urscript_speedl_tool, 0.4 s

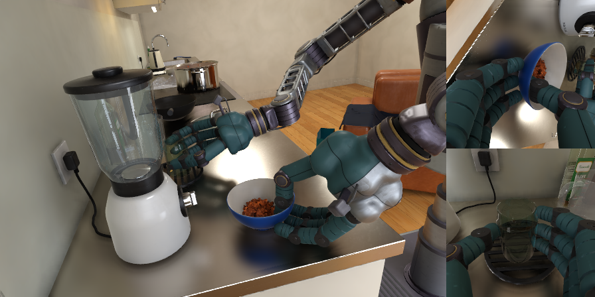R -175 356 751, -96 26 -13, -13 0 99, 68, tips 0 -55 232, 37 39 234, 0 42 235, -37 42 235. L 97 383 465, -57 74 37, -60 -68 43, 0, tips 0 13 230, 37 -6 233, 0 -14 234, -37 -8 234. Camera 434, -5 42 91, 99 11 0

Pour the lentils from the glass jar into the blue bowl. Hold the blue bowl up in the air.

speedl(in_tool([0.000, 0.000, 0.000, 0.00, 0.00, 0.00]), a=5) # right
rq_move(125) # right
set_thumb([0.000, -0.044, 0.000]) # right
set_index([0.000, 0.060, 0.000]) # right
set_middle([0.000, 0.050, 0.000]) # right
set_ring([0.000, 0.050, 0.000]) # right
speedl(in_tool([0.001, -0.017, 0.016, 0.02, -0.01, 0.00]), a=5) # left
rq_move(255) # left
set_thumb([0.000, 0.000, 0.000]) # left
set_index([0.000, 0.000, 0.000]) # left
set_middle([0.000, 0.000, 0.000]) # left
set_ring([0.000, 0.000, 0.000]) # left
